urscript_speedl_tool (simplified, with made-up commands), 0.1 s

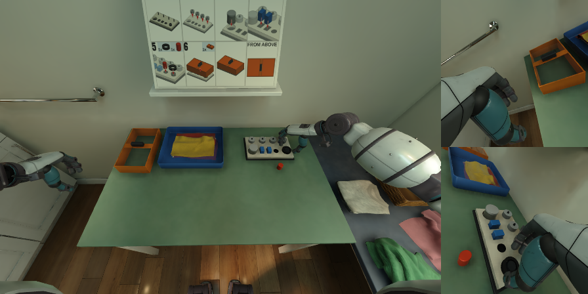R 342 624 491, -3 100 0, -71 -2 70, 51, tips 22 22 153, 30 93 154, 6 93 154. L -549 531 268, 1 100 -1, 26 -1 -97, 56, tips 22 -19 154, 30 -96 155, 6 -96 155. Base. Head 0 52. Camera 692, 0 79 61, 100 0 0

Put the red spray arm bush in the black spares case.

right: speedl(in_tool([0.066, -0.016, -0.042, -0.01, -0.08, 0.44]), a=5)
right: rq_move(147)
right: set_thumb([0.000, 0.000, 0.000])
right: set_index([0.000, 0.000, 0.000])
right: set_middle([0.000, 0.000, 0.000])
left: speedl(in_tool([0.000, 0.000, 0.000, 0.00, 0.00, 0.00]), a=5)
left: rq_move(134)
left: set_thumb([0.000, 0.000, 0.000])
left: set_index([0.000, 0.000, 0.000])
left: set_middle([0.000, 0.000, 0.000])
set_base([0.000, 0.000, 0.00])
set_head([0.00, 0.00])
